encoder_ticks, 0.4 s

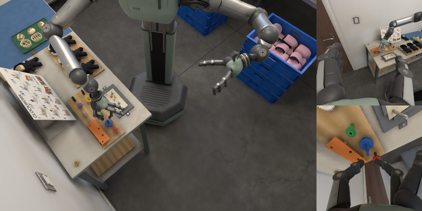R joints 59 43 -78 94 -56 -24 13, 586 -158 905, 31 24 -92, -42 90 9, 24, tips 0 -21 145, 23 103 129, 0 20 147, -23 103 129. L joints -30 59 57 121 -62 39 145, 438 344 1270, 52 -82 -25, -86 -51 -10, 126, tips 0 76 145, 23 -74 147, 0 -74 147, -23 -74 147. Torso joints 857. Base. Camera 1028 262 2175, -41 -10 -91, -21 98 -1
2724,2539,1155,3119,1412,1770,2192,24,0,-21,145,23,103,129,0,20,147,-23,103,129,1704,2715,2695,3426,1340,2488,3700,126,0,76,145,23,-74,147,0,-74,147,-23,-74,147,857,0,0,2048

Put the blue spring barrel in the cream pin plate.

2717,2538,1153,3111,1425,1772,2182,24,0,-21,145,23,103,129,0,20,147,-23,103,129,1704,2715,2695,3426,1340,2488,3700,126,0,76,145,23,-74,147,0,-74,147,-23,-74,147,857,0,0,2048
